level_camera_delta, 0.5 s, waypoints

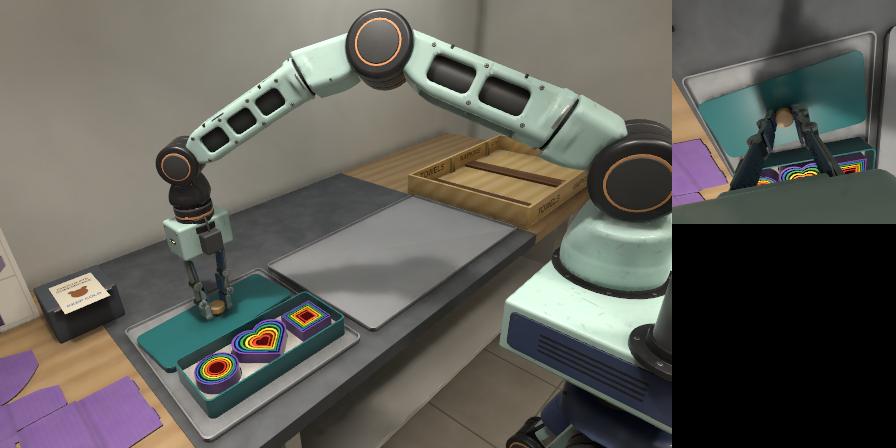R -255 493 687, 1 100 1, 72 -1 70, 28. Base. Camera 535, -2 44 90, 100 6 0

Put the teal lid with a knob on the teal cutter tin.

R515442486500502500490
